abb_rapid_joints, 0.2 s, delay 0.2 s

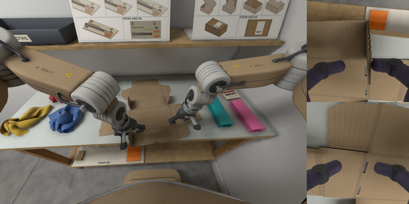R joints 99 24 -105 115 -72 -8 76, 373 -154 834, 15 9 -98, -24 97 5, 43, tips 0 -30 132, 0 29 131. L joints 106 8 -107 122 -68 -7 120, 315 82 849, 15 -10 -98, -11 99 -12, 34, tips 0 26 130, 0 -25 130. Torso joints 444. Base. Head -3 49. Camera 105 -5 1310, 65 -3 -75, -5 -100 0
T_ROB_R: MoveAbsJ [99.0,23.8,-104.6,114.7,-71.8,-8.2,76.2], vmax, fine, tool0;
T_ROB_R: g_MoveTo 42.5;
T_ROB_R: Set_thumb [0.0,-29.8,131.6];
T_ROB_R: Set_index [0.0,29.3,131.1];
T_ROB_L: MoveAbsJ [105.6,8.1,-106.9,122.4,-68.3,-7.2,119.5], vmax, fine, tool0;
T_ROB_L: g_MoveTo 33.7;
T_ROB_L: Set_thumb [0.0,25.7,130.5];
T_ROB_L: Set_index [0.0,-24.6,130.3];
Set_torso [444.1];
Set_base [0.0,0.0,0.0];
Set_head [-2.9,48.8];

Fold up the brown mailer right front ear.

T_ROB_R: MoveAbsJ [100.2,29.8,-108.7,123.6,-70.2,-9.9,85.6], vmax, fine, tool0;
T_ROB_R: g_MoveTo 46.5;
T_ROB_R: Set_thumb [0.0,-34.4,136.0];
T_ROB_R: Set_index [0.0,28.2,130.5];
T_ROB_L: MoveAbsJ [106.9,7.4,-110.4,107.3,-65.6,-2.3,96.7], vmax, fine, tool0;
T_ROB_L: g_MoveTo 43.3;
T_ROB_L: Set_thumb [0.0,31.6,132.0];
T_ROB_L: Set_index [0.0,-33.6,135.8];
Set_torso [441.7];
Set_base [0.0,-0.1,0.0];
